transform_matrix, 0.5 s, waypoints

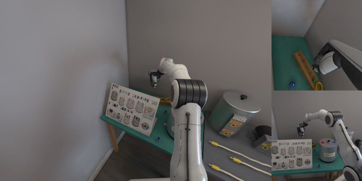R 834 -35 213, 0 -2 -100, 98 20 -1, 6, tips 22 47 177, 22 86 178, 9 62 105, -14 58 94, -30 55 85. Base. Camera 29 153 787, 79 -3 -61, -4 -100 0
matrix: -0.205 0.979 -0.002 0.834 0.979 0.205 -0.021 -0.035 -0.020 -0.006 -1.000 0.213; gripper: 0.006; thumb: 0.022 0.047 0.177; index: 0.022 0.086 0.178; middle: 0.009 0.062 0.105; ring: -0.014 0.058 0.094; little: -0.030 0.055 0.085
base: 0.000 0.000 0.000

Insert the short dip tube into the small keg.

matrix: -0.206 0.979 0.004 0.862 0.979 0.206 0.000 -0.001 -0.001 0.003 -1.000 0.122; gripper: 0.005; ring: -0.014 0.058 0.093; little: -0.031 0.056 0.084
